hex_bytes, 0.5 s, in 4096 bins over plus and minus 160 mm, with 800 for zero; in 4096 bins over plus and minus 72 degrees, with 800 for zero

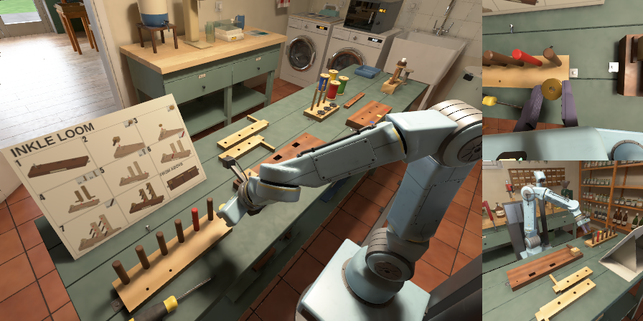R -6 492 402, -51 79 33, 55 0 84, 30. Camera 601, 3 65 76, 100 -5 0

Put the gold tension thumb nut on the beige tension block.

9D3DBD78D798802880FFF
